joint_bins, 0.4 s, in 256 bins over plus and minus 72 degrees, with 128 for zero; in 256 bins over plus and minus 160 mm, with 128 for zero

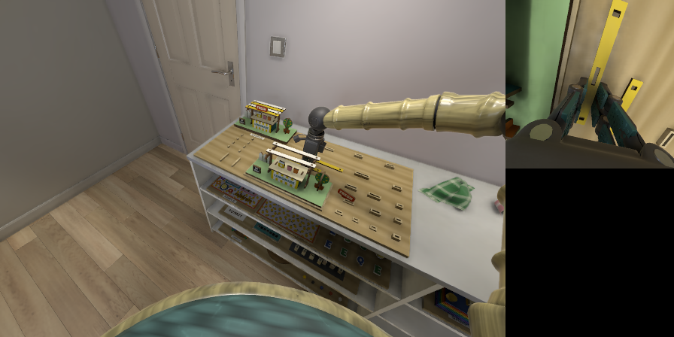R joints 109 31 54 92 107 65 -14, 810 -139 34, 1 1 -100, 92 -40 0, 18. Torso joints 577. Base. Head 9 44. Camera 131 12 630, 71 11 -69, 15 -99 0

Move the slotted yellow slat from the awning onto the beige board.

128 128 128 128 128 128 128 75 128 128 128 128 128 128
